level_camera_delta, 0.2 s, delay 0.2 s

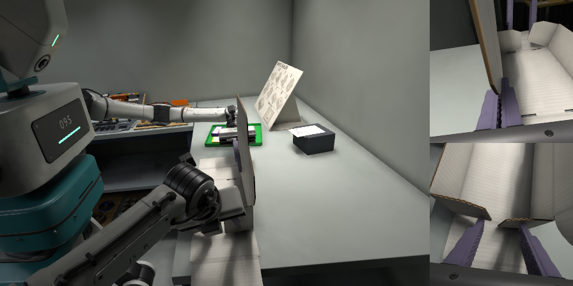R -21 419 447, 15 82 56, 98 -20 3, 58. L 48 407 684, 2 37 -93, -100 -1 -2, 3. Base. Camera 467, -4 42 91, 100 10 0

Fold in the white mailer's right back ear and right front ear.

R498496549476506504542 L500500500500500500497
